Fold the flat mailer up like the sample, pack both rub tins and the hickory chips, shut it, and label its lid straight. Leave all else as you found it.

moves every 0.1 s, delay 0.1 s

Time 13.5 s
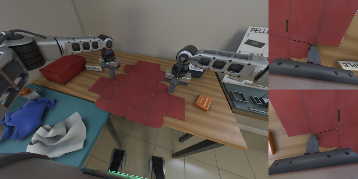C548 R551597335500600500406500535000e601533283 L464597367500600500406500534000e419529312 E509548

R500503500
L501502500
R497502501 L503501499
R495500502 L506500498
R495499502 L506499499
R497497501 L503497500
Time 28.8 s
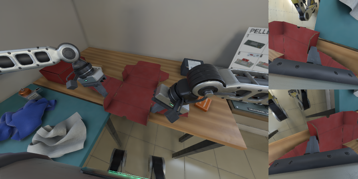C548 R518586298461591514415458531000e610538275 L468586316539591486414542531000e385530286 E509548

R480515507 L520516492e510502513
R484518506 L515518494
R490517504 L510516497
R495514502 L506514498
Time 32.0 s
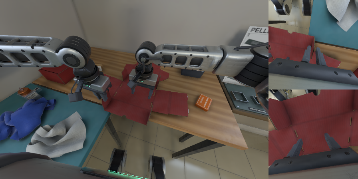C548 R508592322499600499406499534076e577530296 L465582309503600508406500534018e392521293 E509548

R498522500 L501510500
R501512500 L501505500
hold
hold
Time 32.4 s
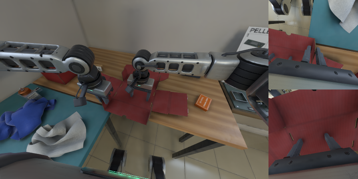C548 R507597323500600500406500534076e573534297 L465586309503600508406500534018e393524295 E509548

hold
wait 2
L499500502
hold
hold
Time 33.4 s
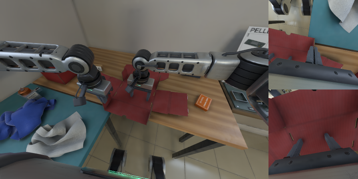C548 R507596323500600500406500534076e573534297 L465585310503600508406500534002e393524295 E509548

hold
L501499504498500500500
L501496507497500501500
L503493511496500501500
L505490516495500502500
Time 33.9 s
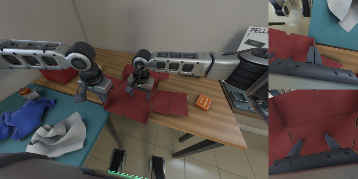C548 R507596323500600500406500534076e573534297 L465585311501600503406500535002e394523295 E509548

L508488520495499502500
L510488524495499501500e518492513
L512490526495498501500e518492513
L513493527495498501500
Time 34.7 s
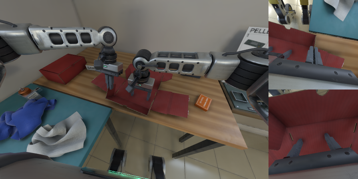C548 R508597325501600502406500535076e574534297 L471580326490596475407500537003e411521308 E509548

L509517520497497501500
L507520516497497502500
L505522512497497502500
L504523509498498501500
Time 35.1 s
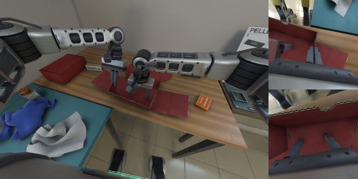C548 R507597325501600502406500535076e573534297 L474582334487593465407501536003e420523312 E509548

L502521505500498501500
hold
hold
hold
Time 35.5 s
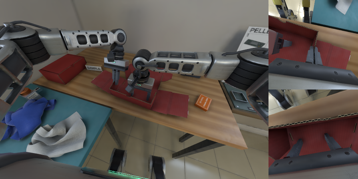C548 R507597325501600502406500535076e573534297 L474584336487592463406501535002e425525314 E509548

L499515497501499501516
hold
hold
hold
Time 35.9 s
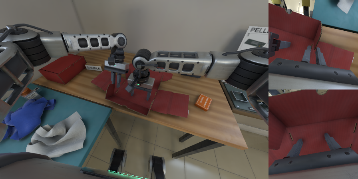C548 R507596324501600501406500535076e573533297 L474588335486592463406500535018e424526313 E509548

L501494503
L504476510502500499500
L508465520504501498500e512479502
L515475535508502497500
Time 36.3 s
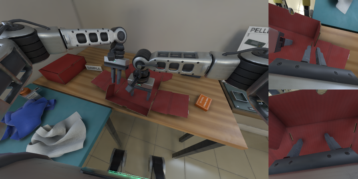C548 R507596324501600501406500535076e573533297 L476581338488593465406500534018e425524313 E509548

L521490546511503495500
L523498551512504495500
L523503551513504495500
L522509549513503495500
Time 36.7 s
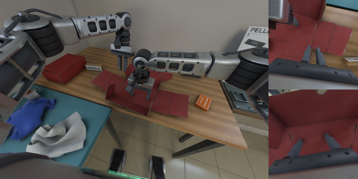C548 R507596324501600501406500535076e573533297 L484575358492598481408500539018e437520315 E509548

L519515543512503495500
L513524525507502497500
L506527509503501499500
L502518502
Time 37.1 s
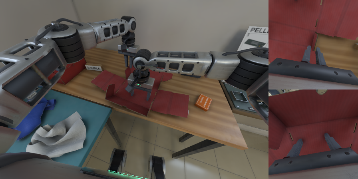C548 R507596324501600501406500535076e573533297 L491583372498600494409500542018e451525316 E509548

hold
hold
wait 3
L500502500
hold
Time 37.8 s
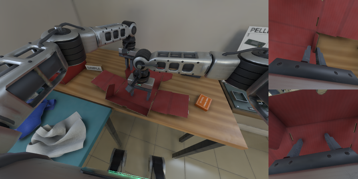C548 R507596324501600501406500535076e573533297 L492585372498600495409500542018e451527316 E509548

hold
hold
L499501501500500500482
hold
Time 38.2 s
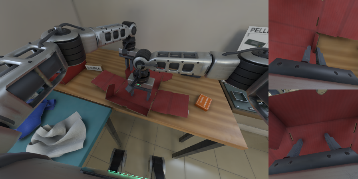C548 R507596324501600501406500535076e573533297 L492586372498600495409500542015e451527316 E509548

hold
hold
L499500500e498494499
L498498498502500499500e489493501
Re500506500 L497494495503500499500e477493499
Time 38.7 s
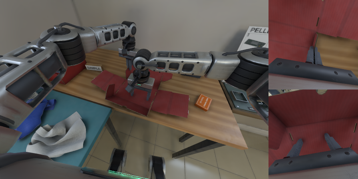C548 R507596324501600501406500535076e573533297 L492586372498600495409500542002e450526316 E509548

L495491490505500498500e469491500
L495488486506501497500
L493488481505502497500
L493489477504502496500
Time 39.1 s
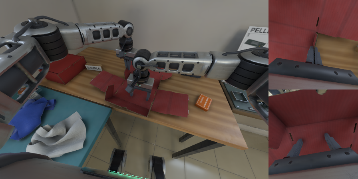C548 R507596324500600501405500532076e573533297 L489583369502600507409499540002e436523316 E509548

L492492474504502496500
L493496473505502497500
L493500472504503497500
L493504473504504496500e474498489
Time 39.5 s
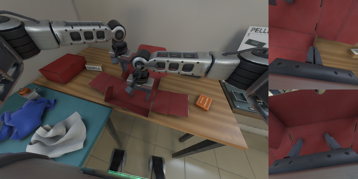C548 R506596323500600500405500532076e573533297 L485580361507598521408498539002e420520311 E509548

L494509474503504497500
L494514476502503498500
L496517478501503499500
L496520481500503500500
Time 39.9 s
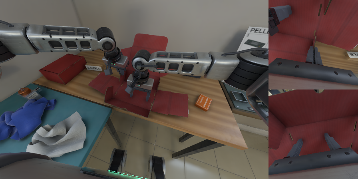C548 R506597323500600500405500532076e573534297 L482581353515593534408500540002e408520306 E509548

L497521484499503500500
L498522487498503500500
L500520491
hold
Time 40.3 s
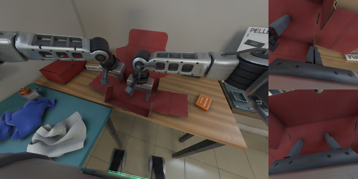C548 R506597323500600500405500532076e573534298 L480583348517589541408499540002e403522303 E509548

hold
hold
R503505501 L502518495501503499500
R503496501 L501520494507503497500
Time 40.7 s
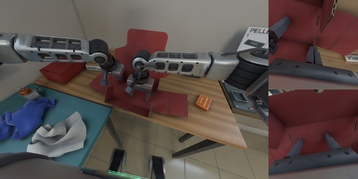C548 R507597323500600500405500532076e573534298 L479584348517589541408499540002e403523303 E509548

R504481500502502499500 L501519495504502498500
R504465498504502499500
R505459496505502499500
R508459495506502498500
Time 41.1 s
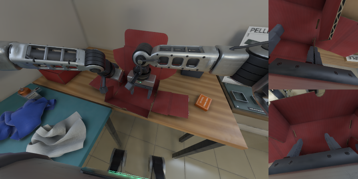C548 R508588322501600503406500534076e575529297 L479585346522583551409499541002e399525300 E509548

R515465490508501497500
R524474485509501496500
R531484481511501495500
R532492480511500495500
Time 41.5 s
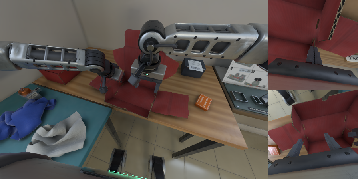C548 R514572318505599515407499536076e582519294 L479585346522583551409500541002e399525300 E509548

R520497487506500497500
R507500497
hold
hold
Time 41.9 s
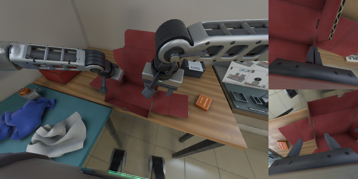C548 R523570312510596526407500536076e590515290 L479585346522583551409500541002e399525300 E509548

hold
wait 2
R499502501
hold
hold
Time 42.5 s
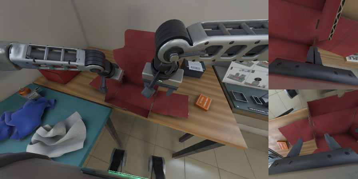C548 R523570312510596526407500537076e589516290 L479585346522583551409500541002e399525300 E509548

hold
R499518498507501497460
R498534494513501494460
R496542492514501494463
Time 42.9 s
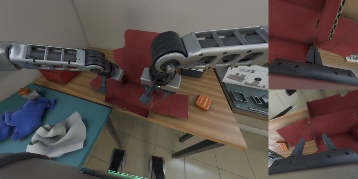C548 R523576311513594532407500537046e588516291 L479585346522583551409500541002e399525300 E509548

R496543492513501495500
R497537494510501497500
R498528497506500498500
R501515504
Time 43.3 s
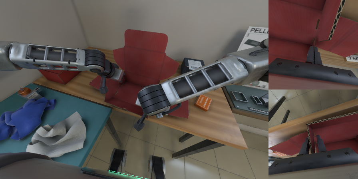C548 R521592307520585548408500539024e579524295 L479586346522583551409500541002e399525300 E509548

R505504512
R508498520
R510497524
R510499526
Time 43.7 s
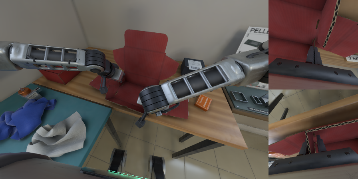C548 R523593313520585549408500538024e580525295 L479586346522583551409500541002e399526300 E509548

R510501526
R509504523
R508506518
R505506513
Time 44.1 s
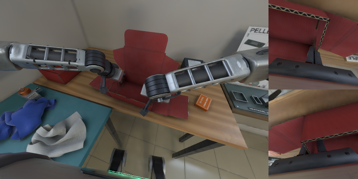C548 R527593323520585549408500538024e584524293 L479586346522583551409500541002e399526300 E509548

R504506510
hold
hold
hold
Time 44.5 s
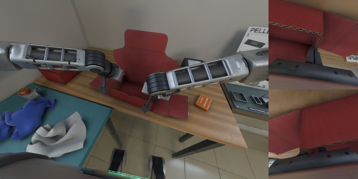C548 R528594325520585549408500538024e585525293 L479586346522583551409500541002e399526300 E509548

R501503501500500500476
hold
hold
L501513499496501502500
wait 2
L501507499496502502512
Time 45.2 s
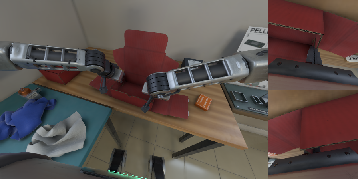C548 R528594325520585548408500538002e585525293 L479586346522583551409499541002e399526300 E509548

L500500500
L494482505494501499500
L485470508491501495500
L473481514485502490500
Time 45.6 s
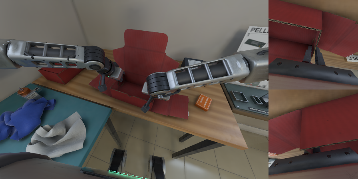C548 R528594325520585548408500538002e585524293 L478583346523586546409502542014e398524299 E509548

L463497518480503485500
L459504520478503483500
L459504520478503483500
L459505520480503484500e503510502
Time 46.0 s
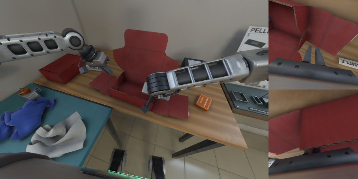C548 R528594325520585548408500538002e586524293 L463578353542589521414531540014e389526291 E509548

L458508520484502486500e507509508
L458514519490501492500
L461518517496501497500
L476512511499500499500
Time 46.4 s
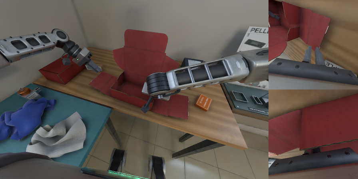C548 R528594325520585548408500538002e585524293 L445582362559581498424556532014e392531294 E509548

hold
L499501501
hold
L500503501500500500486
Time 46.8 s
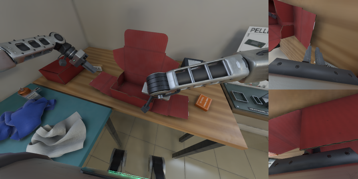C548 R528594325520585548408500538002e585524293 L438585364560580497425558532014e393532295 E509548

L501515501
L501526501500500501500
L502523500
L504513499
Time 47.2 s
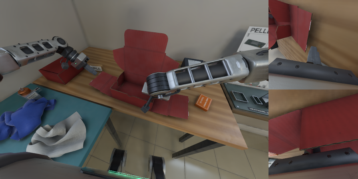C548 R528594325520585548408500538002e585524293 L439591364560580497424557532000e394535296 E509548

L512506495
L519501492
L516492493501499499500e494493495
L510484497
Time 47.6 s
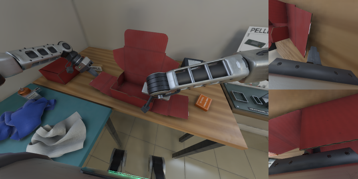C548 R528594325520585548408500538002e585524293 L444595362559580497424557532000e394536295 E509548

L509478496502498499500
L513475495503498499500
L517474493503498499500
L522476491503498498500
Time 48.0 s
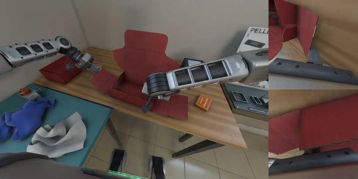C548 R528594325520585548408500538002e585525293 L448586360561580502424557532000e390532292 E509548

L524479490504497499500
L526482489504497500500
L527486489505497501500
L530490488506498502500e500491499
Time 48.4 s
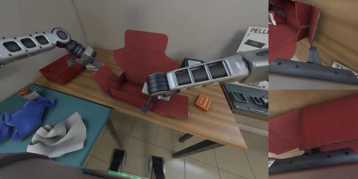C548 R528594325520585548408500538002e586525293 L458575357561579510423556531000e388529289 E509548

L531495487506498503500e501492501
L526494490506498503500e503493503
L515496494504499502500
hold
